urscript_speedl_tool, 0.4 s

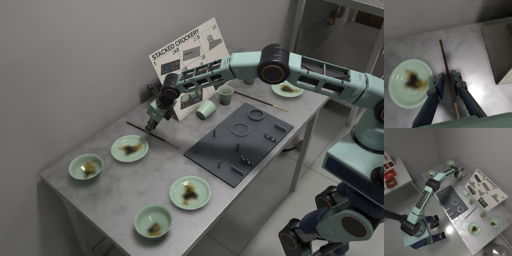R -179 995 1064, -36 90 25, 56 0 83, 20. Base. Camera 1041, -1 69 73, 100 2 0

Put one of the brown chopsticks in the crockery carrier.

speedl(in_tool([-0.021, -0.002, 0.041, 0.00, 0.00, 0.00]), a=5)
rq_move(217)
set_base([0.000, 0.000, 0.000])
